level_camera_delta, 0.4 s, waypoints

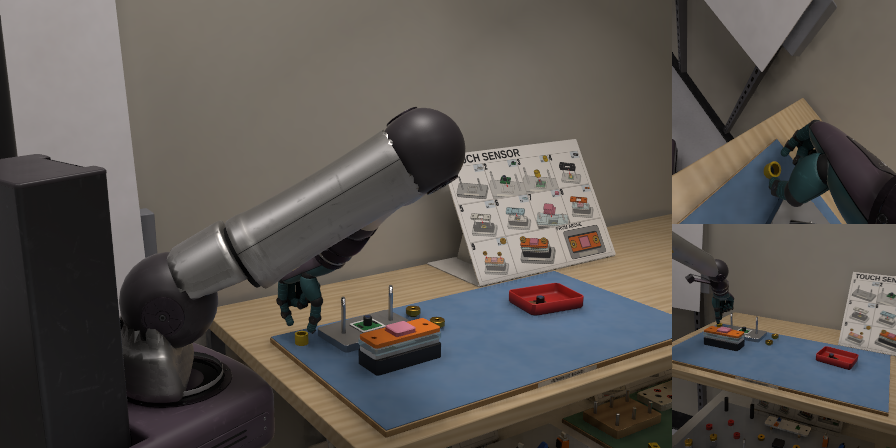R -69 518 1254, 0 100 0, -78 0 63, 21, tips 15 22 124, 15 71 125, 7 44 74, -10 40 66, -22 39 60. Base. Camera 571, 0 26 96, 100 1 0

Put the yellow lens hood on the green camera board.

R500522499500500500499t500499500i500500500m500500499r500500500l500500500 B500500500
